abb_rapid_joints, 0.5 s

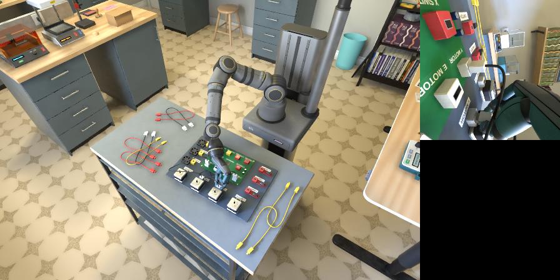R joints 61 61 68 104 11 16 -126, 580 59 897, 62 11 -78, 12 96 24, 4, tips 7 29 104, 13 52 106, 6 38 53. Torso joints 510. Base. Camera 1006 405 1758, -51 -45 -73, -62 78 -5
MoveAbsJ [61.3,61.3,68.3,104.3,11.4,16.2,-126.0], vmax, fine, tool0;
g_MoveTo 3.7;
Set_thumb [7.5,28.7,103.5];
Set_index [12.8,52.2,105.6];
Set_middle [5.7,37.8,52.6];
Set_torso [510.1];
Set_base [0.0,0.0,0.0];

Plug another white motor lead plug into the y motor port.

MoveAbsJ [61.0,61.7,67.9,104.0,11.2,16.2,-126.1], vmax, fine, tool0;
g_MoveTo 0.0;
Set_thumb [16.4,61.3,87.0];
Set_index [19.8,17.7,86.1];
Set_middle [5.7,37.9,52.5];
